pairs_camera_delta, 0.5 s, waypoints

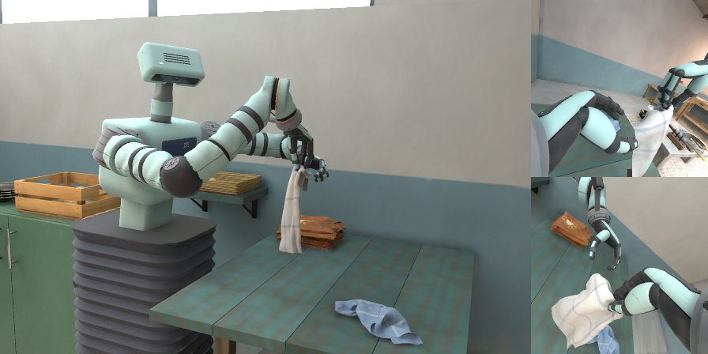R 85 -28 1238, -2 99 16, 77 -9 63, 0, tips 12 33 105, 17 45 106, 3 44 106. L 113 -5 1350, -39 51 -77, -91 -9 40, 44, tips 12 -12 104, 18 -68 106, 4 -68 105. Base. Camera 1324, 3 -99 -16

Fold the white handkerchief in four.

R: position x=+0 y=+0 z=+0 thumb thumb_x=+1 thumb_y=+13 thumb_z=-4 index index_x=+0 index_y=-7 index_z=-2 middle middle_x=+0 middle_y=-4 middle_z=-2 | L: position x=-16 y=+16 z=-30 rotation rx=-0.1 ry=-0.1 rz=+0.0 grip=+1 thumb thumb_x=+0 thumb_y=+0 thumb_z=+0 index index_x=+0 index_y=+0 index_z=+0 middle middle_x=+0 middle_y=+0 middle_z=+0 | base forward=+0 left=+0 turn_left=+0.0
